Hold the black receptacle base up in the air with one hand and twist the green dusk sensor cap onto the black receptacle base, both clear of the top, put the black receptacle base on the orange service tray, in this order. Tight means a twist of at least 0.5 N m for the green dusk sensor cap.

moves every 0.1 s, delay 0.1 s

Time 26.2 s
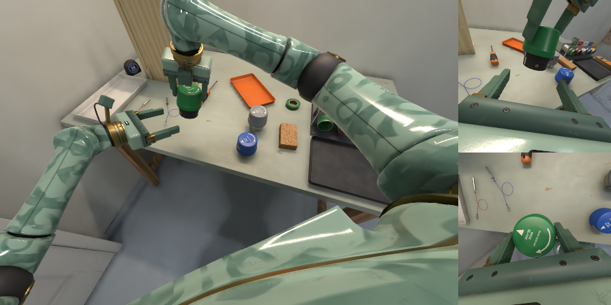C556 R474580357482597519598519495073e552549328 L455590340575526561563499423090e400590236

R539501534503499497500 L496498496
R539502534503499497500
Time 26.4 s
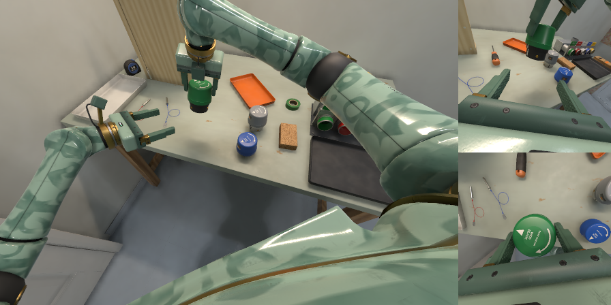C556 R482580364484596521599517497073e557549328 L453590339575526561563499423090e399590235

R539502534503499497500e517505499
R539501534503499497500
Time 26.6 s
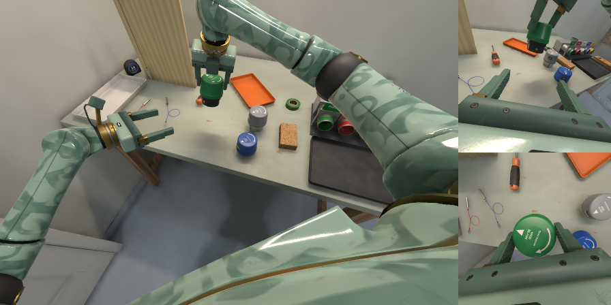C556 R490581372486596523599515498073e561550328 L453590339575526561563499423090e399590235

R539501534503499497500
R539501534503499497500
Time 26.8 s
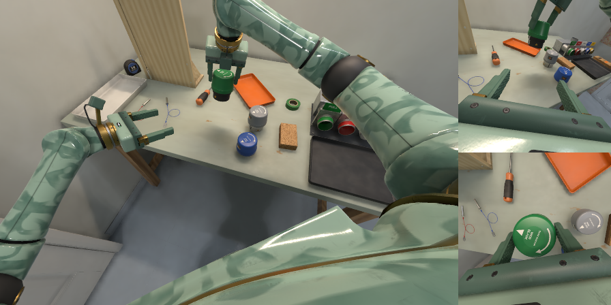C556 R499581380488596525599512499073e564550328 L453590339575526561563499422090e399590235

R538502534503499497500
R539502534503499497500
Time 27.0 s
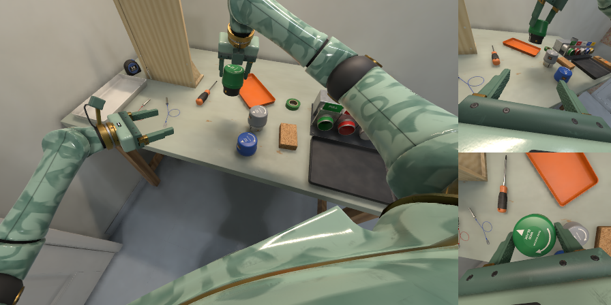C556 R508582388490596527599510500073e566550328 L453590339575526561563499422090e399590235

R539503533503499496500
R538504533503500496500
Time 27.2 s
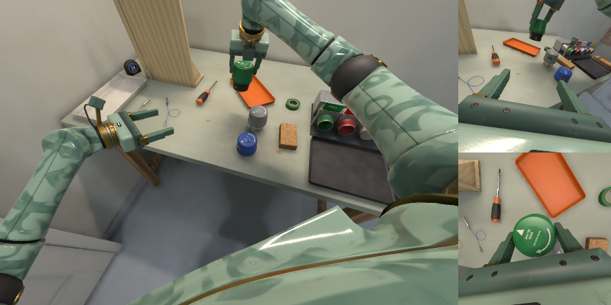C556 R516583396492596528600508501073e567549328 L453590339575526561563499422090e399590235

R534513530503500497500
R529523526504499497500
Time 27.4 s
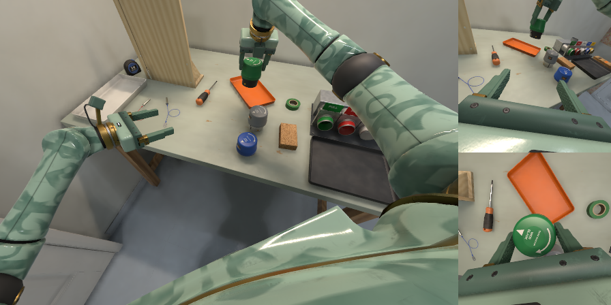C556 R525585403495595530600505502073e567549328 L453590339575526561563499422090e399590235

R521531519504499497500
R512534510503499497500
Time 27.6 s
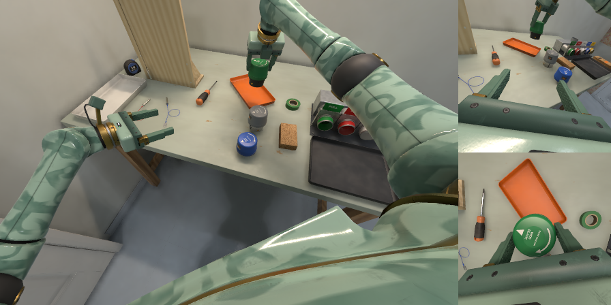C556 R530589407496595531600503502073e567550328 L453590339575526561563499422090e399590235

R504531504
R500526501501499499500
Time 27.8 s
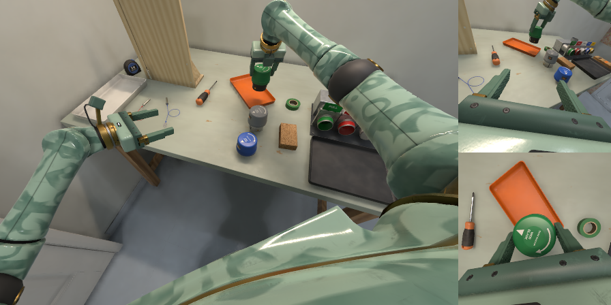C556 R533599410498594533600501503073e566554327 L453590339575526561563499422090e399590235

R499518500
R500512499501500500500
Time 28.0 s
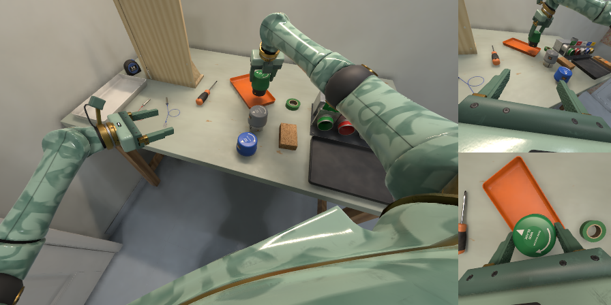C556 R533604411499594534600500504073e565555326 L453590339575526561563499422090e399590235

R500505499
hold
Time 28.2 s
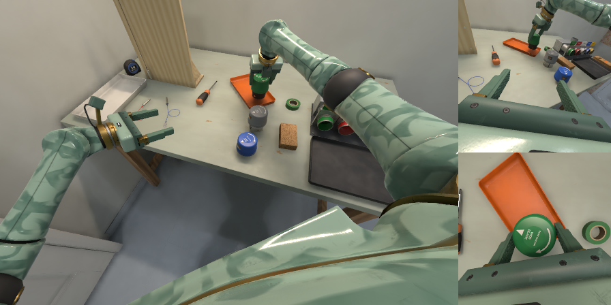C556 R533606411499594534600500504073e565556326 L453590339575526561563499422090e399590235

hold
R499500499
R500502499
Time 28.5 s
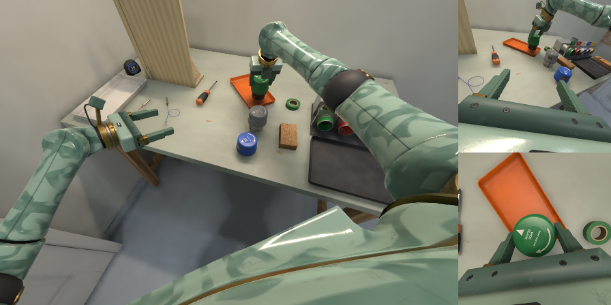C556 R533607411499594534600500504073e565556326 L453590339575526561563499422090e399590235

R500504499
R500504499
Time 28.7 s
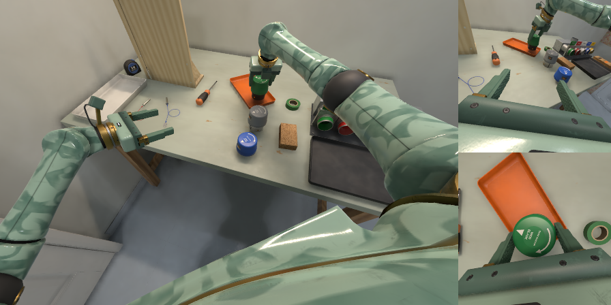C556 R533608411499594534600500504073e565557326 L453590339575526561563499422090e399590235

R500504499
R500504500
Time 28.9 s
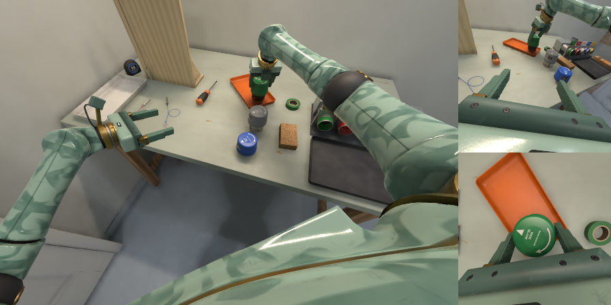C556 R533609410498594534600500504073e565557326 L453590339575526561563499422090e399590235

R500504500
R500504499
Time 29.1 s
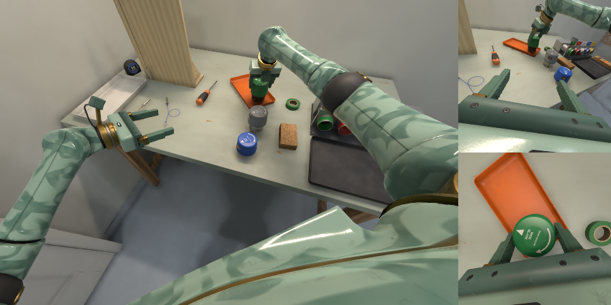C556 R533610411498594534600500504073e564558326 L453590339575526561563499422090e399590235

R500504499
R500504499
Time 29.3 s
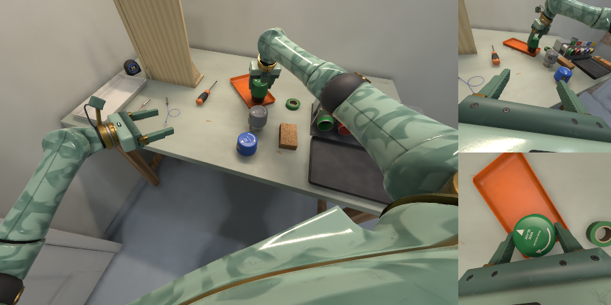C556 R533611411499594534600500504073e564558326 L453590339575526561563499422090e399590235

R500505499
R500505499
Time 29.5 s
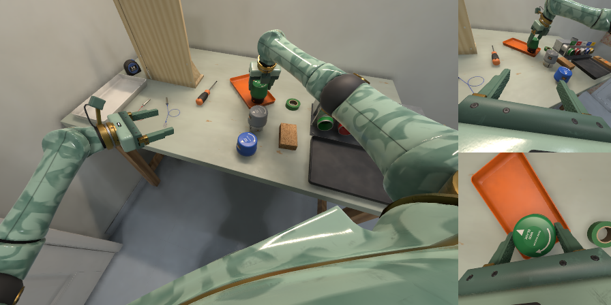C556 R533612411498594534600500504073e564559326 L453590339575526561563499422090e399590235

R500499499
hold
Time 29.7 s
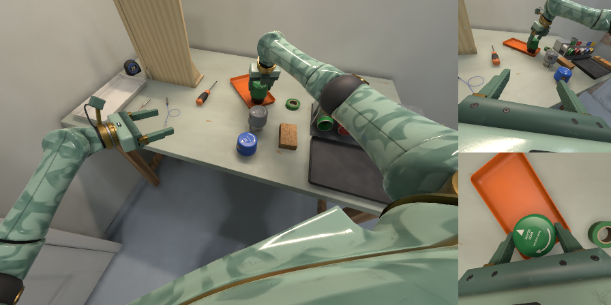C556 R533612411499594535600500504073e564559326 L453590339575526561563499422090e399590235

hold
hold
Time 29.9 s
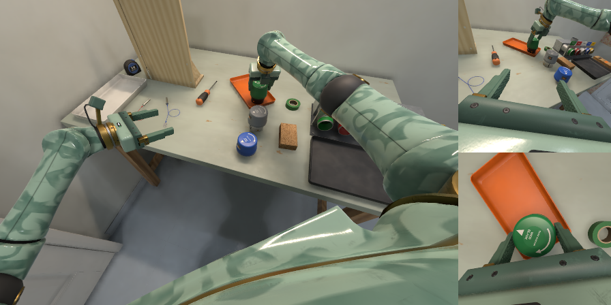C556 R533612410498594534600500504073e564559326 L453590339575526561563499422090e399590235

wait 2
R500499500500500500527
hold
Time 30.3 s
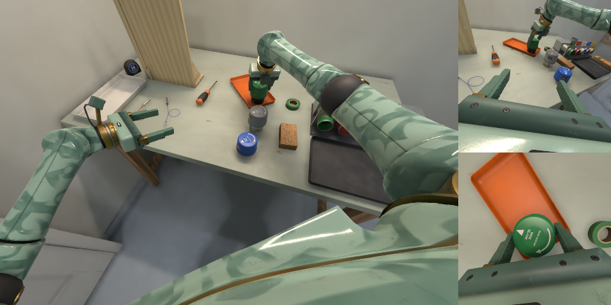C556 R533612410499594534600500504073e564559326 L453590339575526561563499422090e399590235

hold
hold
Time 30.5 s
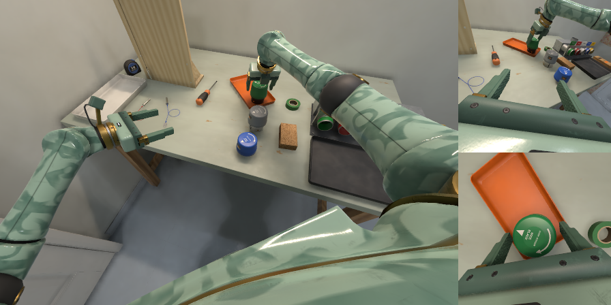C556 R533612411499594534600500504100e564559326 L453590339575526561563499422090e399590235

R501498499
R501494497
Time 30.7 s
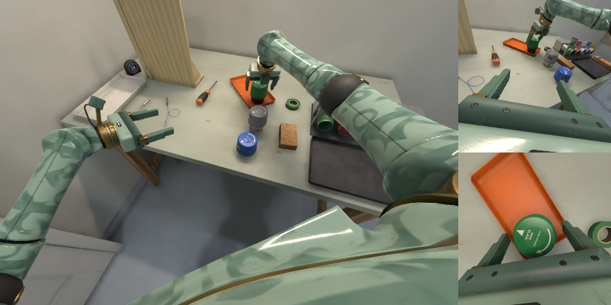C556 R533612411498594534600500504100e564558326 L453590339575526561563499422090e399590235

R501489495
R500481493
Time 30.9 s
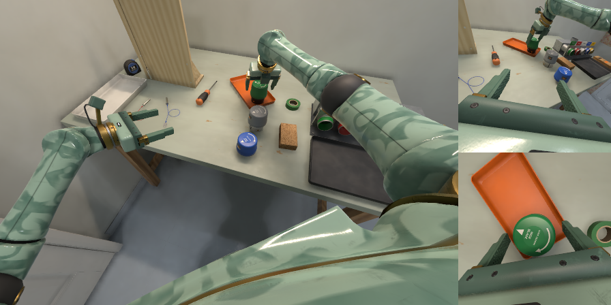C556 R533611410499594534600500504100e566558325 L453590339575526561563499422090e399590235

R500473490
R500470489
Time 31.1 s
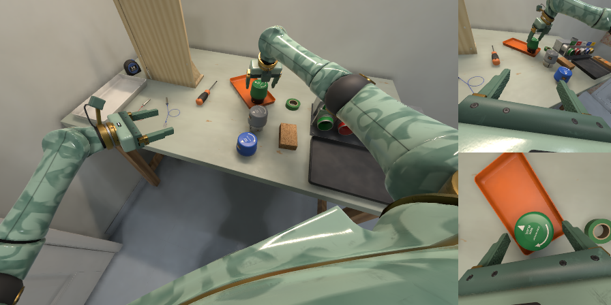C556 R533606408499594535600500504100e569558325 L453590339575526561563499422090e399590235

R501472490
R501478492
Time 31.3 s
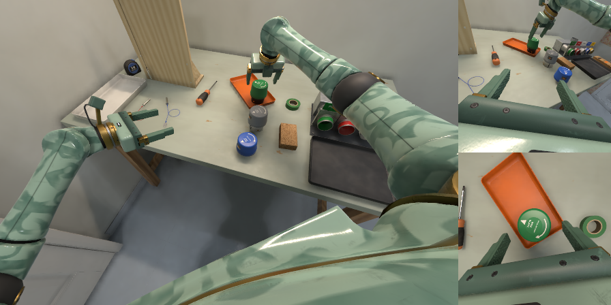C556 R533599406498594535600500504100e572556325 L453590339575526561563499422090e399590235

R500485494
R500492497
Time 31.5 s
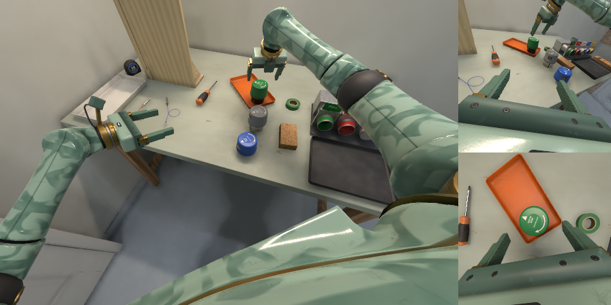C556 R533596405498594535600500504100e573556325 L453590339575526561563499422090e399590235

hold
hold
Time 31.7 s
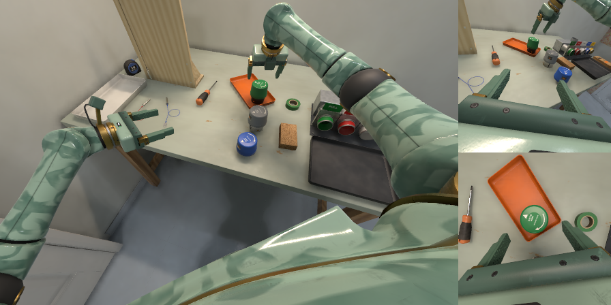C556 R533594404498594535600500504100e574555325 L453590339575526561563499422090e399590235

hold
hold
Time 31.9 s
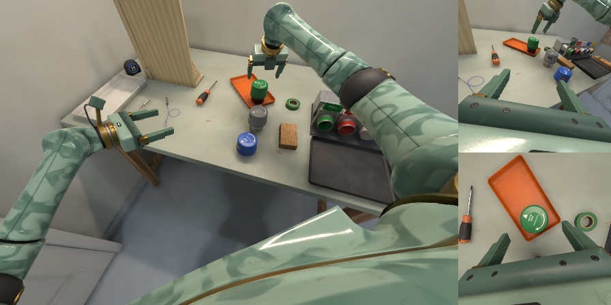C556 R533594404498594534600500504100e574555325 L453590339575526561563499422090e399590235

hold
hold
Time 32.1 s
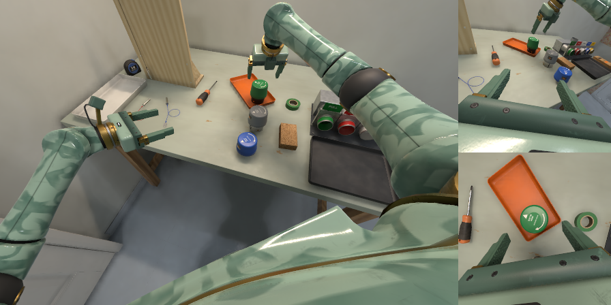C556 R533594404498594534600500504100e574555325 L453590339575526561563499422090e399590235

hold
hold
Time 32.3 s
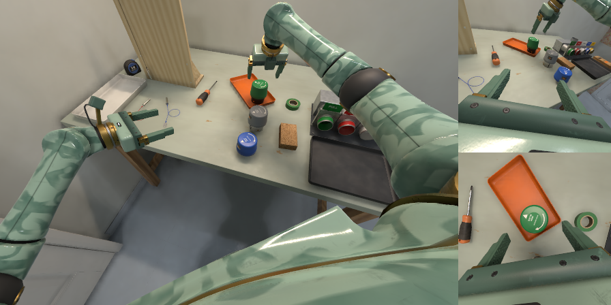C556 R533594404498594534600500504100e574555325 L453590339575526561563499422090e399590235

hold
hold
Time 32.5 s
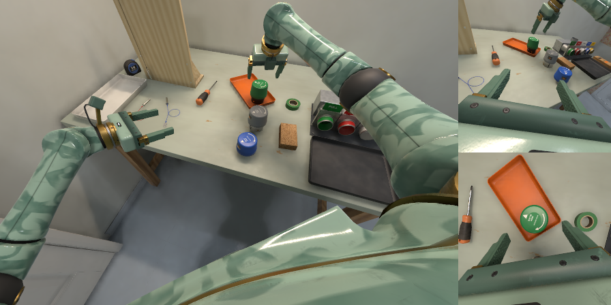C556 R533594404498594534600500504100e574555325 L453590339575526561563499422090e399590235

done
